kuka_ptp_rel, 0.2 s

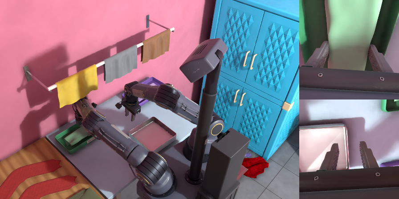R joints -71 65 -70 98 -134 -55 79, 471 -22 172, 14 0 -99, 99 2 14, 39. L joints 4 75 19 43 -42 68 -70, 669 164 41, 2 0 -100, -100 -2 -2, 72. Torso joints 511. Base. Camera -489 762 1351, 55 -53 -65, -69 -73 2

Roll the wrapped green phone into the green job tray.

L: PTP_REL {A1 -0.17, A2 2.35, A3 0.09, A4 -3.63, A5 0.26, A6 1.03, A7 -1.40}
L: GRIP(66.2)
